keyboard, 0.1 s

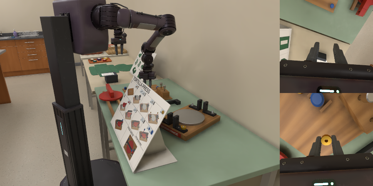R 44 501 1361, 1 100 0, 95 -1 -33, 25. L -170 297 1623, -1 100 0, -83 -1 -56, 35. Base. Camera 1396, -1 37 93, 100 2 0

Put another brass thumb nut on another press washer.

R> d20 r1 s19 q3 x25
